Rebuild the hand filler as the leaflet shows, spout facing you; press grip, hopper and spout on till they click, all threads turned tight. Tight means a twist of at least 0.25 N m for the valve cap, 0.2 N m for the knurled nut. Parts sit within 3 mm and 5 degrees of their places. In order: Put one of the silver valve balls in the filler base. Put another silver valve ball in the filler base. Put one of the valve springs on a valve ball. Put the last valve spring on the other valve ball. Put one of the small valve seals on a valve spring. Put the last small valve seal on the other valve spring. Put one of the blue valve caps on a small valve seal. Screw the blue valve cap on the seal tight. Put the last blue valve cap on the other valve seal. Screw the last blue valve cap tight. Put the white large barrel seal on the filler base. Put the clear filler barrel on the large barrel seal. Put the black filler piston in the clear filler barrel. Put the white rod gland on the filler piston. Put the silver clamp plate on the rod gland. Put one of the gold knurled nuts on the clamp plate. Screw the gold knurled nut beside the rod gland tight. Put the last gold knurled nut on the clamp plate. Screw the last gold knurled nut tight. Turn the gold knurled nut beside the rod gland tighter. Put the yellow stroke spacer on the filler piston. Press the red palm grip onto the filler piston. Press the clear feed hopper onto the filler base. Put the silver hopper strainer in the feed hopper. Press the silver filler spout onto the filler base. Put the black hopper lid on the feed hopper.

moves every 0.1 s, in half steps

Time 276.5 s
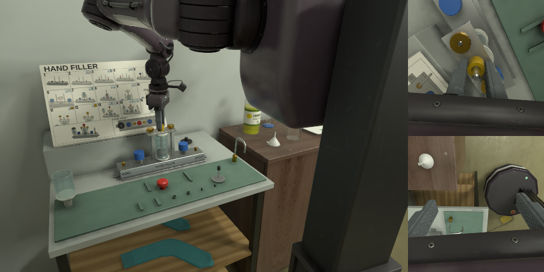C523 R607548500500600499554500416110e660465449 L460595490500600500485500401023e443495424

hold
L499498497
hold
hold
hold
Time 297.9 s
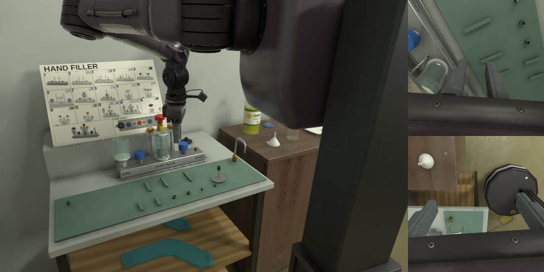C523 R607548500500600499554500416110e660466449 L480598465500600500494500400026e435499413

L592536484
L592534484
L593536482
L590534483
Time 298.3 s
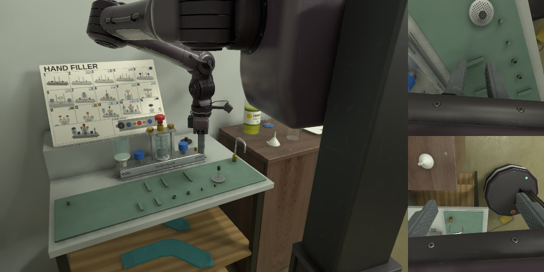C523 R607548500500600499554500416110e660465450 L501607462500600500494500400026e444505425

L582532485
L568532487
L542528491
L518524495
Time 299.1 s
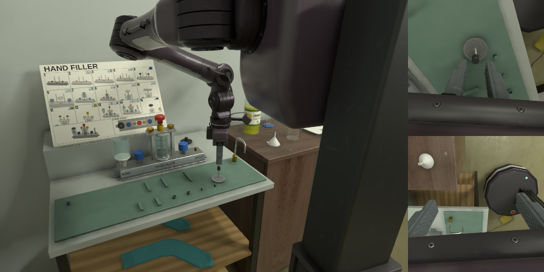C523 R607548500500600499554500416110e660465450 L514615460500600500494500400026e454513433

hold
hold
L498498499
L497498501
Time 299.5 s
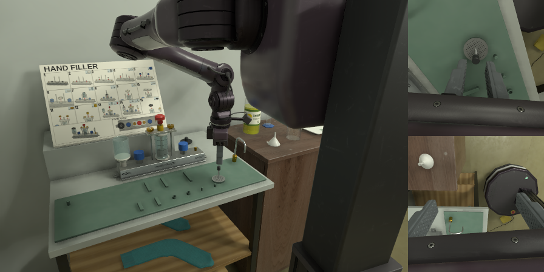C523 R607548500500600499554500416110e660465449 L514615460500600500494500400026e454513433

hold
hold
hold
L499516497e507504504
L499534497e513514506
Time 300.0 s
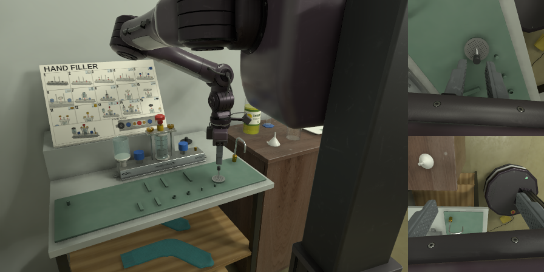C523 R607548500500600499554500416110e660465449 L514616460500600500494500400026e454513433

L499536497
L499530497
L499518497
hold
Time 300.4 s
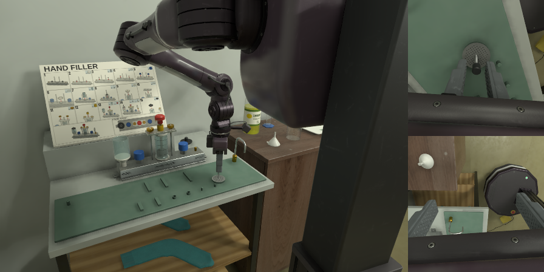C523 R607548500500600499554500416110e660465450 L514623460500600500494500400026e456516434

hold
L497498498500500500482
hold
hold
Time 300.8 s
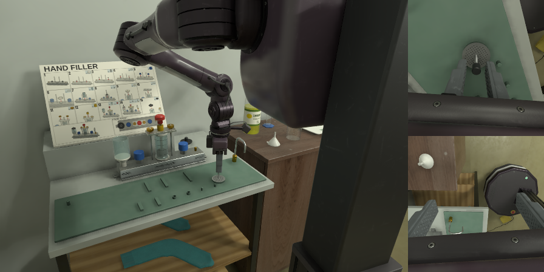C523 R607548500500600499554500416110e660465450 L514623460500600500494500400023e456516433

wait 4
L499498497500500500496
hold
hold
L496478499
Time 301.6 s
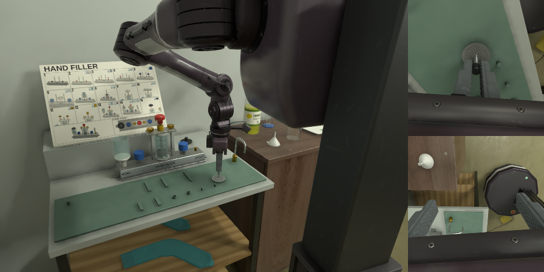C523 R607548500500600499554500416110e660465450 L514623460500600500494500400011e456516434

L488456499
L457444503
L426444506
L409450512
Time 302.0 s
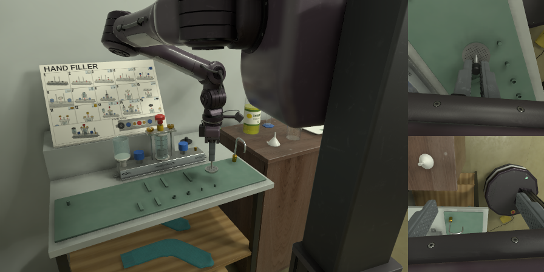C523 R607548500500600499554500416110e660465450 L505612462500600500494500400011e448509428

L403456513e449460450
L401456512e455462449
L401456512e461466450
L401458512e469470453
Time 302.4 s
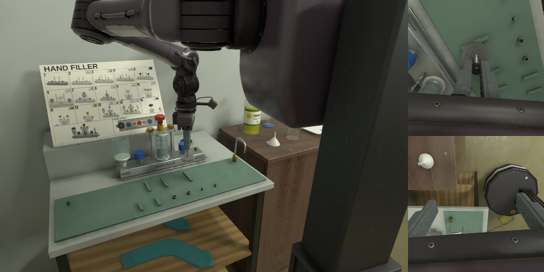C523 R607548500500600499554499416110e660465450 L483602465500600500494500400011e437501416

L403458513
L401458512
L401458512
L402456514
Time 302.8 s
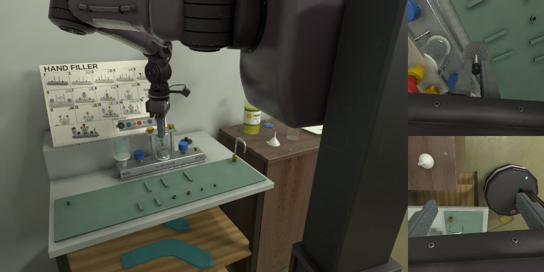C523 R607548500500600499554500416110e660465450 L462593468500600500494500400011e432496406

L402458514
L400460513
L401466512e501482496
L407478510
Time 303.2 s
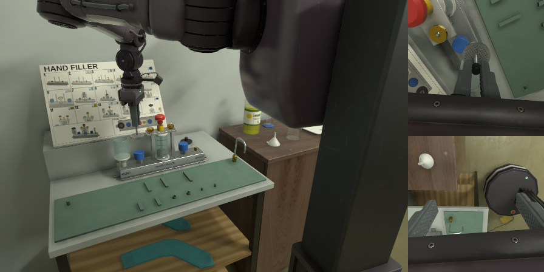C523 R607548500500600499554500416110e660466450 L439585471501600500494500400011e430493401

L419490511
L445506507
L472514503
L491510499
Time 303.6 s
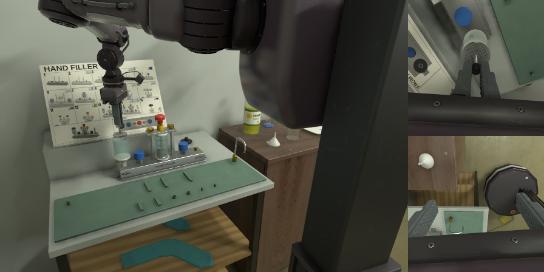C523 R607548500500600499554500416110e660466449 L426585473500600500494500400011e431493403

hold
L504498498502500501500
hold
L501498498
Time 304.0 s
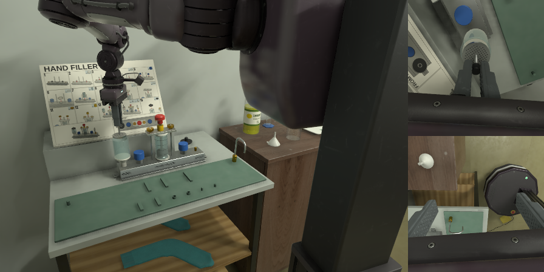C523 R607548500500600499554500416110e660466449 L426586473500600500494500400011e431493402

hold
hold
hold
L504498498
hold
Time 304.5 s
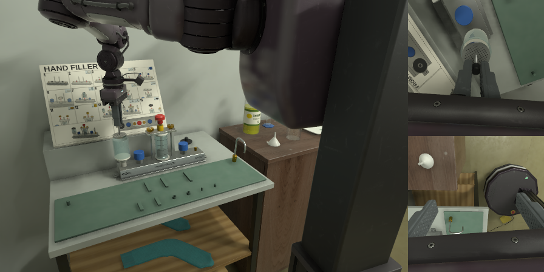C523 R607548500500600499554500416110e660466449 L426586473500600500494500400011e431493402

hold
hold
L501506498
L501514498
L501518498
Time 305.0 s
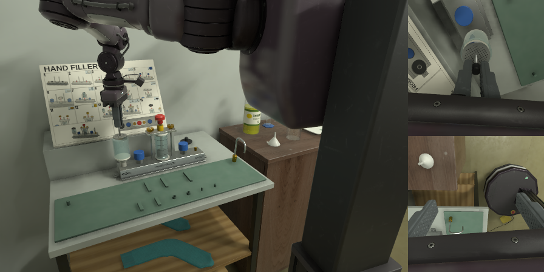C523 R607548500500600499554500416110e660466449 L426587473500600500494500400011e431494403

L501520498
L501528498
L501540498
L501552496
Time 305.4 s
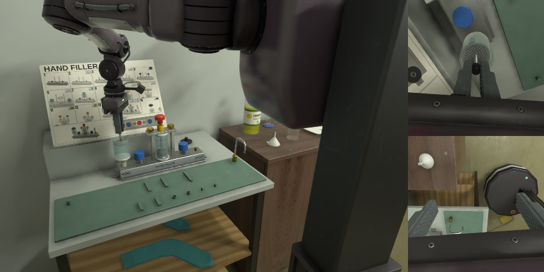C523 R607548500500600499554500416110e660466449 L426594473500600500494500400011e431497405

L501556498
L501546498
L501530498
L502512497
